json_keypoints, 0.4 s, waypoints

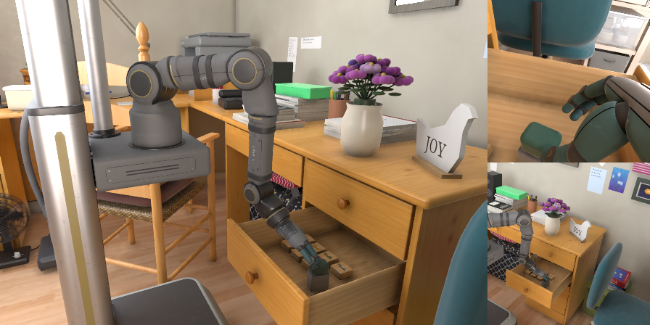R 363 -306 99, 55 -14 -82, -26 -97 0, 45, tips 13 10 105, 18 68 106, 3 68 105. Camera -120 -892 587, 42 85 -30, 90 -44 0
{"arm": {"points": [297.3, -288.2, 198.1, 371.7, -273.9, 99.5, 354.8, -337.1, 99.3], "thumb": [12.6, 10.3, 104.5], "index": [17.6, 68.4, 105.5], "middle": [3.3, 68.1, 104.9]}}

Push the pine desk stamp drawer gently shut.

{"arm": {"points": [195.9, -312.4, 244.4, 276.9, -289.1, 152.9, 268.5, -354.5, 152.5], "thumb": [12.7, 9.3, 104.5], "index": [17.5, 68.6, 105.5], "middle": [3.3, 68.2, 104.9]}}
